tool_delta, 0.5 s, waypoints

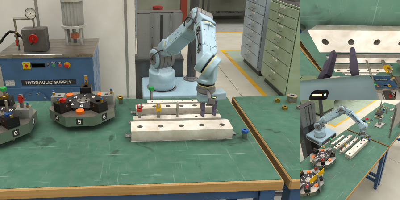R 205 554 1143, -1 100 0, -96 -1 -28, 35. Base. Camera 655, 0 40 92, 100 0 0

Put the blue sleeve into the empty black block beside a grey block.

R565368524500500486500 B500500500
